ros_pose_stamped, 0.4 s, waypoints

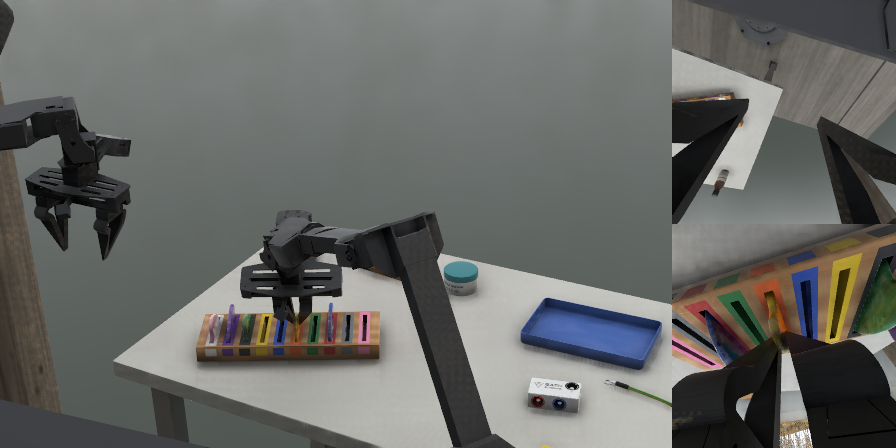R 449 -56 51, 41 15 -90, -34 94 0, 5. L 275 186 223, 5 5 -100, 2 100 5, 66. Camera -889 -720 941, 82 36 -44, 38 -92 -5
right_pose: {position: {x: 0.4492, y: -0.0561, z: 0.0508}, orientation: {x: -0.168, y: 0.960, z: 0.039, w: 0.222}}
right_gripper: {position: 0.0048}
left_pose: {position: {x: 0.2749, y: 0.1857, z: 0.2228}, orientation: {x: 0.012, y: 0.999, z: 0.025, w: 0.023}}
left_gripper: {position: 0.0660}

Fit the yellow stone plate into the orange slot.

right_pose: {position: {x: 0.4492, y: -0.0561, z: 0.0508}, orientation: {x: -0.167, y: 0.959, z: 0.046, w: 0.223}}
right_gripper: {position: 0.0198}
left_pose: {position: {x: 0.2750, y: 0.1854, z: 0.2222}, orientation: {x: 0.010, y: 0.999, z: 0.022, w: 0.027}}
